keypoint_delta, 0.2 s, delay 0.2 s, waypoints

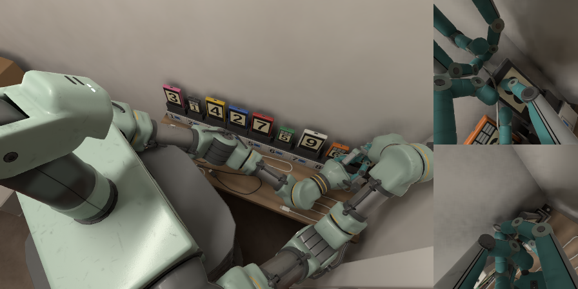R 435 681 352, 31 76 57, -29 65 -70, 14, tips 0 28 101, 7 -4 138, -8 -5 137. L 415 731 338, 89 -10 45, 45 27 -85, 10, tips 0 0 147, 16 -9 109, -17 -10 108. Base. Camera 1705, -4 88 48, 100 5 0

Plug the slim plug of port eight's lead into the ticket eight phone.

R500511499495512488503493508t500500498i491504498m509506498 L501501503502501497498498505t500500499i500500501m500500500 B500500500
